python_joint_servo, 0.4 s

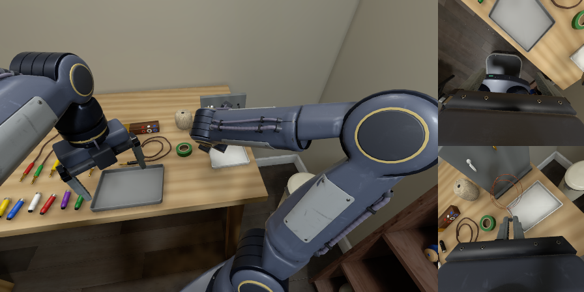R joints -26 -7 -26 123 -66 50 -76, 403 -368 107, 44 -42 -79, -87 -42 -27, 9. L joints -58 32 -13 70 -7 93 46, 371 -68 218, 0 0 -100, 0 -100 0, 110. Torso joints 352. Camera 31 -57 569, 52 -48 -70, -68 -73 0
right.servo_j([-0.461, -0.117, -0.446, 2.144, -1.153, 0.876, -1.330])
right.gripper.move(0.009)
left.servo_j([-1.008, 0.556, -0.225, 1.223, -0.123, 1.628, 0.809])
left.gripper.move(0.110)
torso.move(0.352)

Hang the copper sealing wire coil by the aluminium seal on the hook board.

right.servo_j([-0.355, -0.072, -0.483, 2.300, -1.947, 0.777, -0.530])
right.gripper.move(0.000)
